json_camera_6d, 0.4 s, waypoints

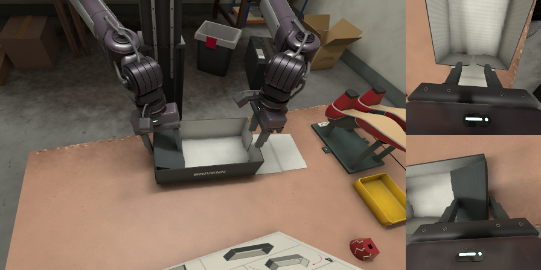R -104 32 596, 11 75 65, -98 18 -4, 66. L 151 1 620, -10 64 76, -17 -77 62, 48. Base. Camera 559, 11 -63 -77
{"right": {"position": [-0.104, 0.032, 0.596], "rotation": [0.149, 0.635, -0.758, -0.983, 0.179, -0.043], "gripper": 0.066}, "left": {"position": [0.151, 0.001, 0.620], "rotation": [-0.981, 0.064, -0.186, -0.167, -0.768, 0.618], "gripper": 0.048}, "base": [0.000, 0.000, 0.000]}

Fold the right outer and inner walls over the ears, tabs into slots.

{"right": {"position": [-0.132, 0.061, 0.623], "rotation": [0.187, 0.628, -0.755, -0.980, 0.068, -0.186], "gripper": 0.018}, "left": {"position": [0.148, 0.005, 0.627], "rotation": [-0.980, 0.061, -0.189, -0.166, -0.775, 0.609], "gripper": 0.051}, "base": [0.000, 0.000, 0.000]}
